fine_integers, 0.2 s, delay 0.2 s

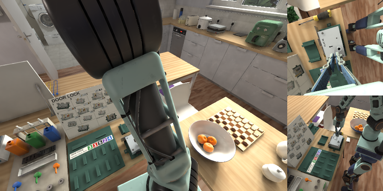R 318 20 158, -1 0 -100, -99 -12 1, 7. Base. Camera -3 104 771, 67 -27 -69, -37 -93 0
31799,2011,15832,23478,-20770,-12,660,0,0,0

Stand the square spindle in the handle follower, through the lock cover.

31812,2004,15860,23484,-20771,-18,11,-730,-101,0
